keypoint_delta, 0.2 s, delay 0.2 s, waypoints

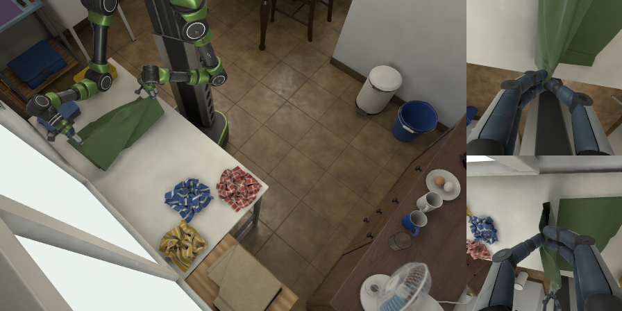R -755 1292 678, 17 98 -12, -79 21 58, 0, tips 0 -6 141, 12 7 144, -12 8 144. L -483 1401 1014, -1 100 0, -80 -1 60, 0, tips 0 8 146, 12 -4 147, -12 -3 147. Base. Camera 1827, -3 91 42, 100 3 0

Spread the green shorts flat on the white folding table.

R508496492500500500500500501t500516491i500488495m500485493 L501498498503501499503500499t500474484i500523487m500522487 B500500500
